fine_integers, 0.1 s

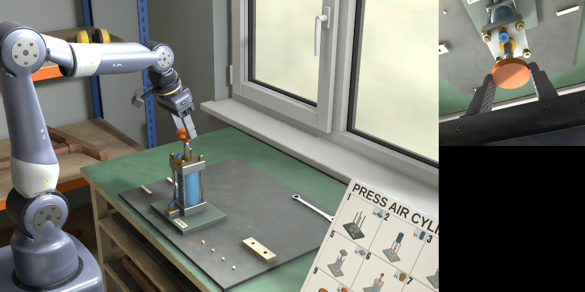R 474 26 263, 33 0 -94, 1 100 0, 50. Base. Camera -233 -1166 826, 52 76 -40, 82 -57 -2
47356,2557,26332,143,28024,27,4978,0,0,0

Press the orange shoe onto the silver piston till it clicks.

47384,2607,26275,150,28031,19,3980,8,6,3
